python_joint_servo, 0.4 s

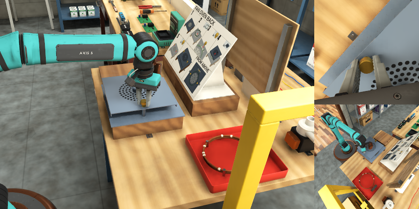R joints 23 3 94 0 83 -51, 639 -245 985, 0 0 -100, -47 88 0, 24. Camera 26 -944 1649, 57 58 -59, 73 -68 3
arm.servo_j([0.401, 0.052, 1.637, 0.000, 1.450, -0.890])
arm.gripper.move(0.024)

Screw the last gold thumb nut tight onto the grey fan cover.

arm.servo_j([0.401, 0.054, 1.634, 0.001, 1.453, 0.190])
arm.gripper.move(0.000)
